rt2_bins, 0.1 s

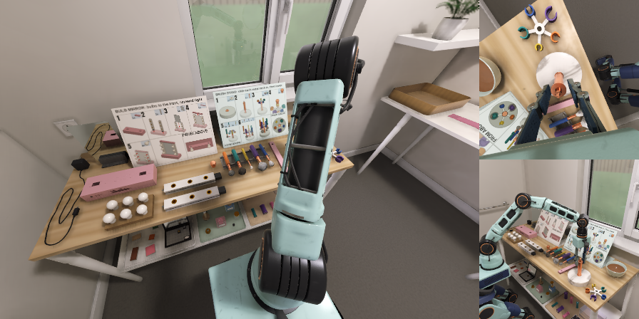R 452 -399 148, 1 0 -100, -97 24 -1, 43. Base. Head -18 47. Camera -4 110 623, 65 -21 -73, -31 -95 0

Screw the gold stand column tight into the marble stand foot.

0 128 128 128 128 128 129 224 128 128 128 128 128
